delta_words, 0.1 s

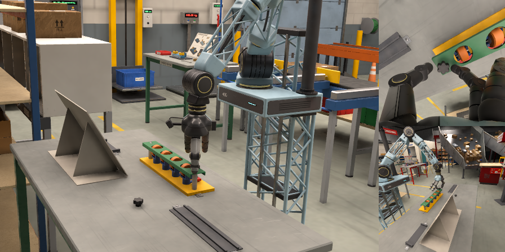R 36 538 1512, 0 100 -1, 5 1 100, 43, tips 0 -34 176, 30 122 160, 0 32 178, -30 125 157. Base. Camera 645, 1 26 97, 100 -3 0

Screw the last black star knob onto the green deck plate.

R up 6 away 1 close 1t500500500i500505496m500500500r500500500 B500500500
